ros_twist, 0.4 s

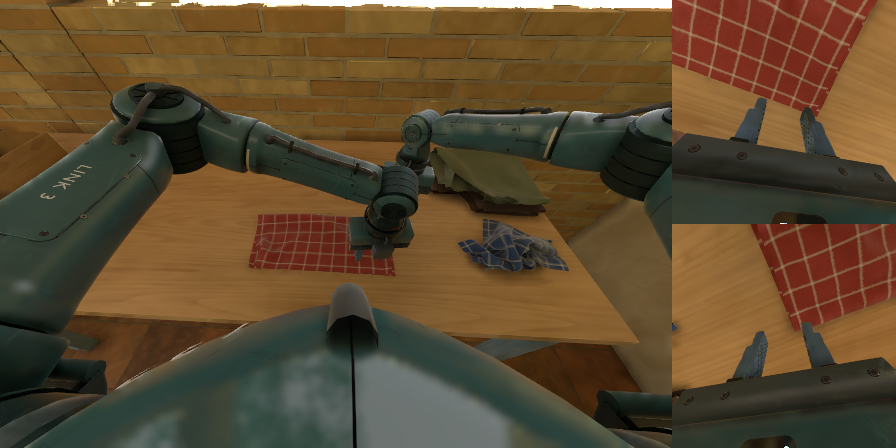R 523 -134 72, -9 4 -100, 15 99 3, 45. L 378 -58 74, 14 5 -99, 13 -99 -3, 44. Base. Head 3 50. Camera 106 4 496, 64 3 -77, 5 -100 0

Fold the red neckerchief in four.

right_twist: {linear: {x: 0.010, y: 0.027, z: -0.055}, angular: {x: 0.04, y: 0.06, z: 0.29}}
right_gripper: {position: 0.045}
left_twist: {linear: {x: 0.005, y: -0.119, z: -0.057}, angular: {x: 0.04, y: 0.04, z: -0.27}}
left_gripper: {position: 0.044}
cmd_vel: {linear: {x: 0.000, y: 0.000}, angular: {z: 0.000}}
head: {pan: 0.00, tilt: 0.00}
